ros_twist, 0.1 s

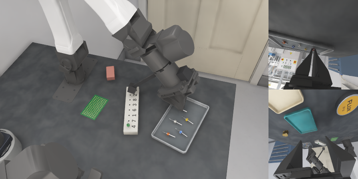R 266 -54 85, 12 55 -83, -99 16 -4, 75. L 409 269 22, 65 -10 -75, 13 99 -2, 7. Camera 445 -138 579, -25 59 -77, 94 33 -5

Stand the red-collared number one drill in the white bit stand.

right_twist: {linear: {x: 0.000, y: 0.000, z: 0.000}, angular: {x: 0.00, y: 0.00, z: 0.00}}
right_gripper: {position: 0.075}
left_twist: {linear: {x: -0.029, y: -0.023, z: 0.107}, angular: {x: -0.28, y: 0.37, z: 0.44}}
left_gripper: {position: 0.000}
